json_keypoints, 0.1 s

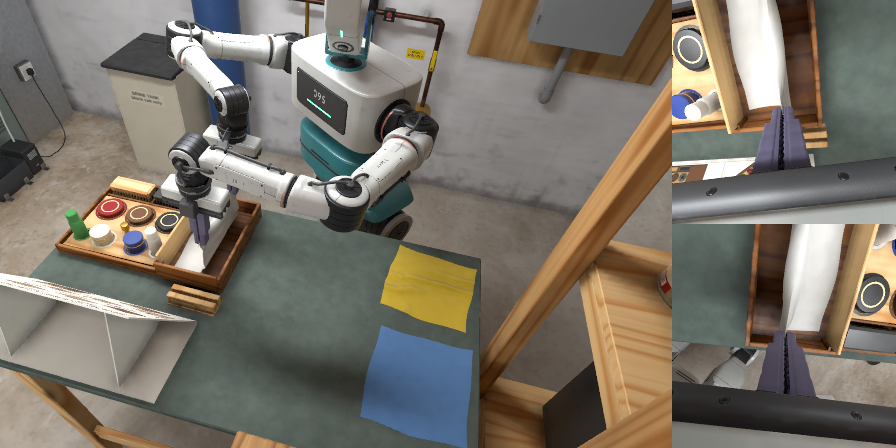R 392 -39 134, 8 -6 -100, 61 -78 10, 3. L 536 73 135, 3 -10 -99, -62 78 -10, 3. Base. Camera 742 747 898, -47 -50 -73, -78 62 7
{"right": {"points": [382.6, -31.1, 253.1, 384.9, -29.8, 132.6, 398.7, -47.4, 134.8]}, "left": {"points": [532.2, 85.2, 253.9, 529.3, 82.0, 133.5, 543.1, 64.4, 135.7]}, "base": [0.0, 0.0, 0.000]}

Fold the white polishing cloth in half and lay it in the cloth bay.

{"right": {"points": [376.7, -25.1, 244.2, 378.5, -22.0, 123.6, 393.2, -40.7, 125.7]}, "left": {"points": [527.8, 91.3, 245.0, 523.9, 89.5, 124.5, 538.6, 70.7, 126.7]}}
